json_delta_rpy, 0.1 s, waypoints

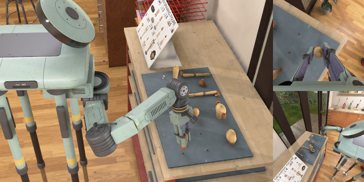R 605 -202 98, 17 -22 -96, -80 -60 0, 26. Base. Camera 348 -1246 1293, 4 75 -66, 100 -5 1

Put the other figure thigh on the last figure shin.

{"arm": {"position": {"x": 1.3, "y": 39.0, "z": 25.0}, "rotation": {"roll": 0.3, "pitch": -0.3, "yaw": 0.4}, "grip": 0.12}, "base": {"forward": -0.5, "left": -0.3, "turn_left": 0.0}}
